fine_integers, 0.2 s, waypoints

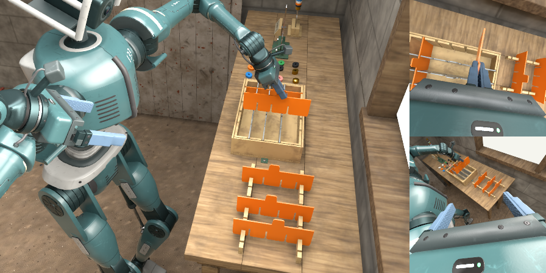R 273 -244 541, 36 73 -58, 90 -43 1, 110. L 443 433 209, 54 14 -83, 25 -97 0, 3. Base. Camera 694 -680 1031, -32 67 -67, 90 44 0
27331,-24397,54144,-20539,-13041,-10667,11000,44272,43290,20910,-29121,-3763,-8923,298,0,0,0

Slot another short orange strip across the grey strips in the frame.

27327,-24405,54139,-20547,-13042,-10670,11000,42032,49282,20965,-29097,-3779,-8930,0,-16,13,1
